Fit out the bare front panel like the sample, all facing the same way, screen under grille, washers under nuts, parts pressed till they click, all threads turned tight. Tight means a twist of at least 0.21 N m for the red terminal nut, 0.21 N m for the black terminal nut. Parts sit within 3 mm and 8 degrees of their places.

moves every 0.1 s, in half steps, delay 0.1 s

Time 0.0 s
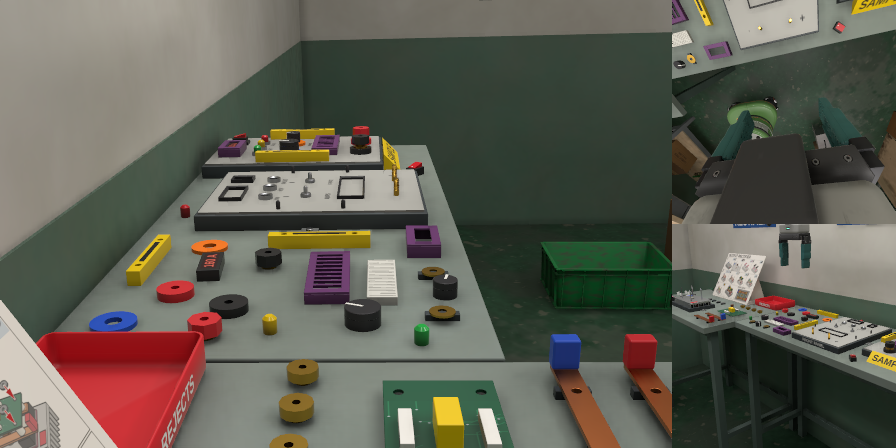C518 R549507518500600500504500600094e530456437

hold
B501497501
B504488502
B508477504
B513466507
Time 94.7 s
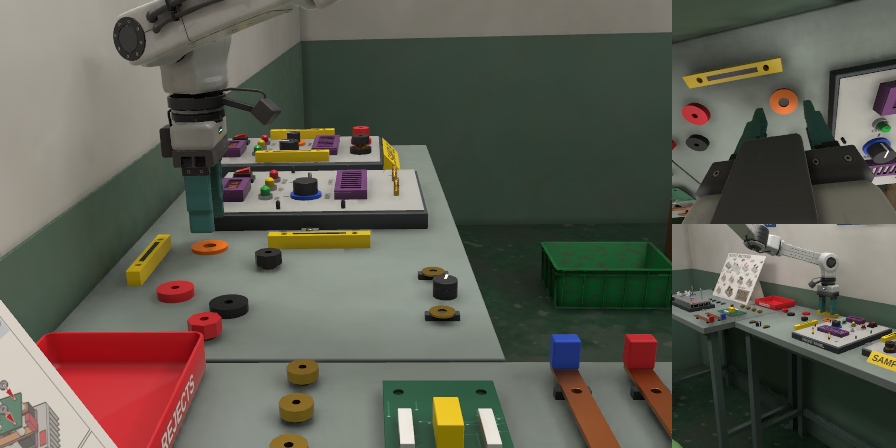C518 R456574472501600500502500600054e519486427

R498536502500500502500
R500530500
R502520500
R500510500
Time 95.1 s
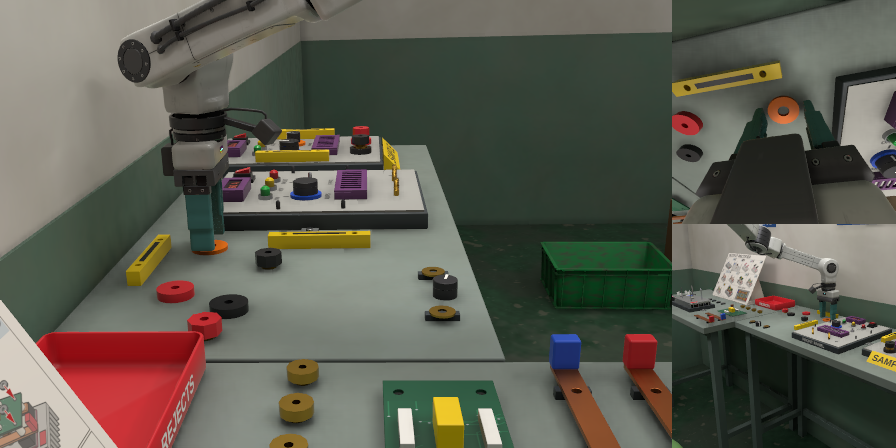C518 R456580472500600500502500600054e520488430

hold
hold
R500500500500500500486
hold
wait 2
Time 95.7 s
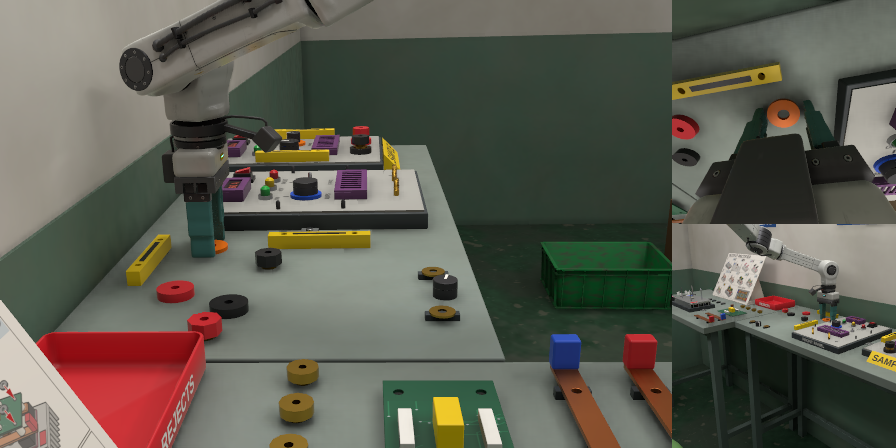C518 R456581472500600500502500600054e520488431

hold
hold
hold
R500498500500500500493
R500498500500500500504
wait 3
R502500500
hold
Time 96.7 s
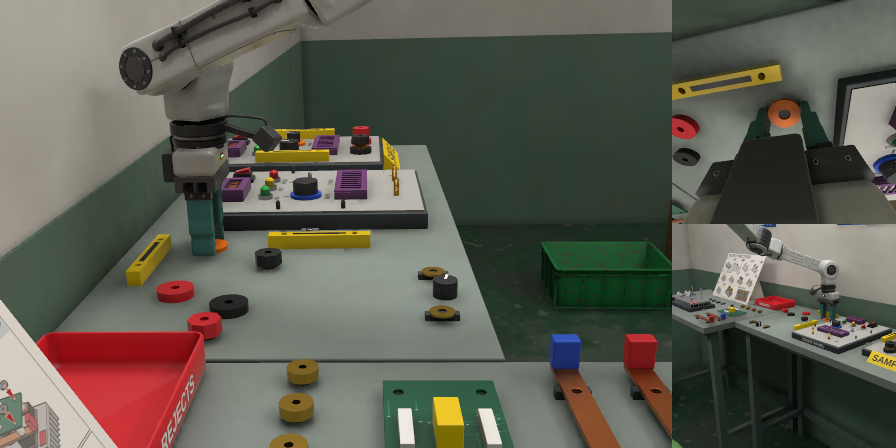C518 R456581472500600500502500600045e520488431

hold
hold
R503488508
R511474521
R525448548
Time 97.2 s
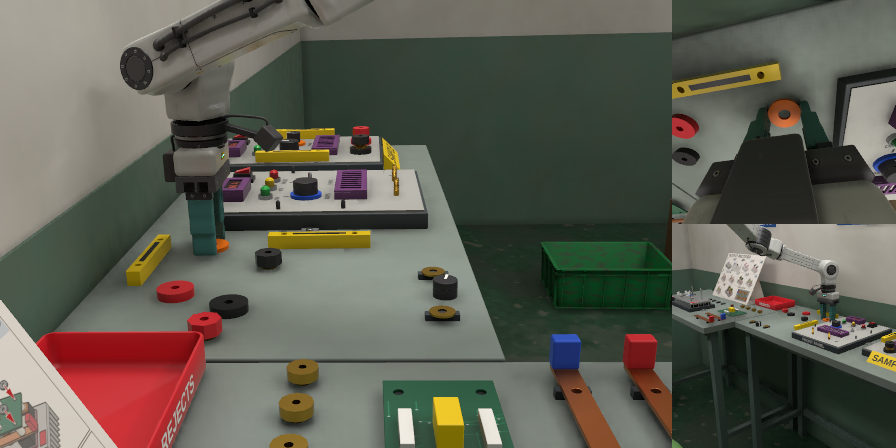C518 R457579473500600500502500600045e520488430

R539430577e486476493
R549434596e481476509
R555452604
R558474610
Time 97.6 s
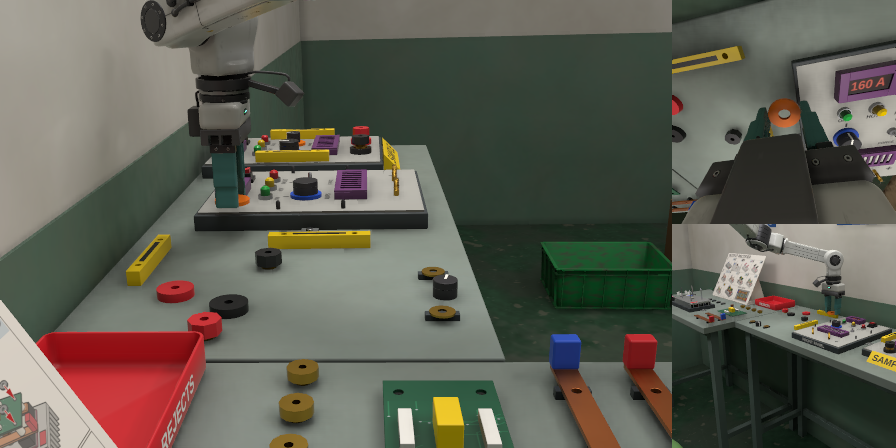C518 R465566490499600500502500600045e517484431

R558490610
R556500610e485508567
R555500608e485504571
R551498600e487504569
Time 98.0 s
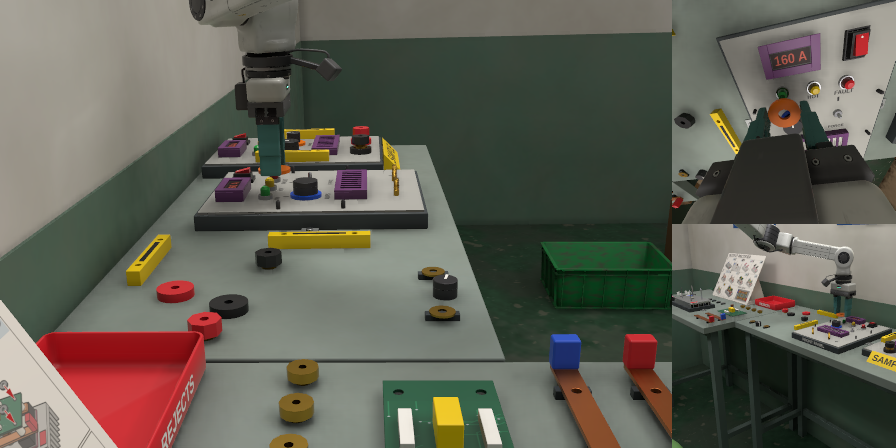C518 R478564516500600500502500600045e514485444

R546500587
R532504560
R518508533
R505516512
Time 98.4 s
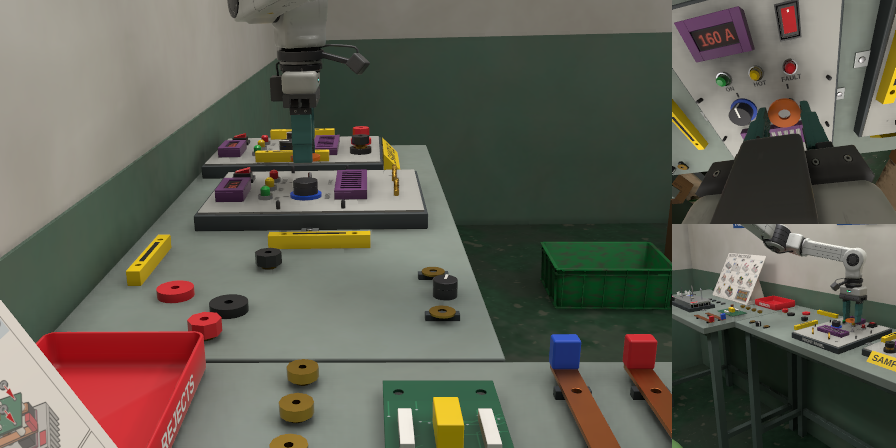C518 R485565529500600500502500600045e513487454

R502520504
R500514500
R500506498
hold
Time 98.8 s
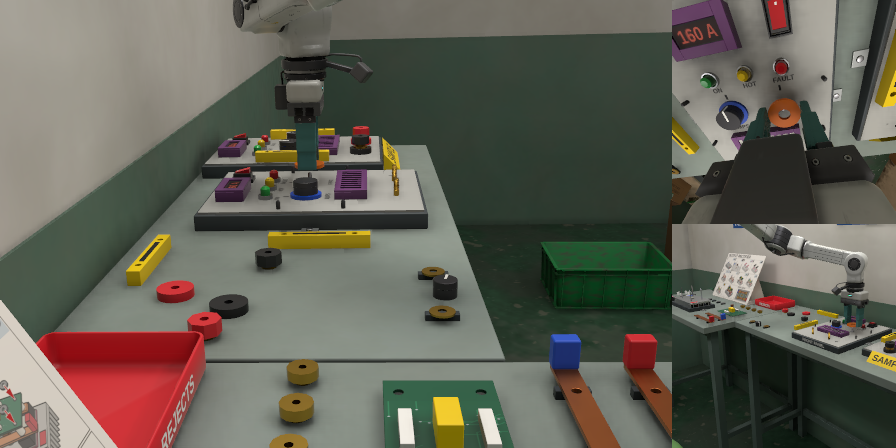C518 R485568531500600500502500600045e514488455

hold
hold
R500504500
R500510500
R500512500
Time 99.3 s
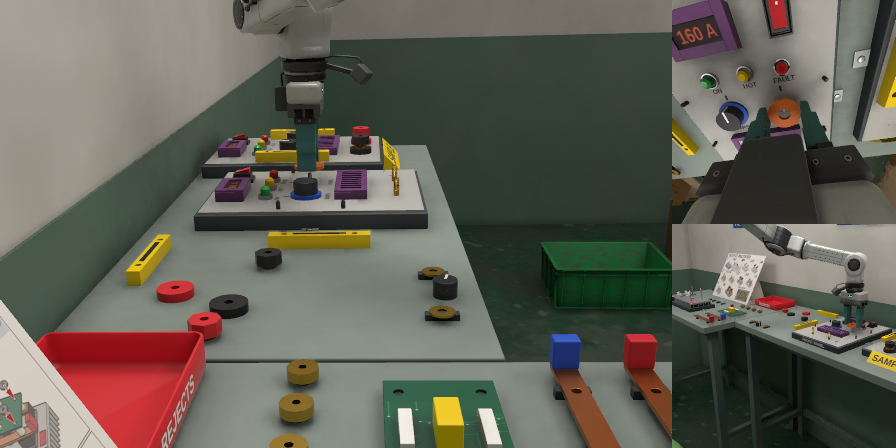C518 R485569530500600500502500600045e514489456

R500512500
R502516500
R502520500
R500518500
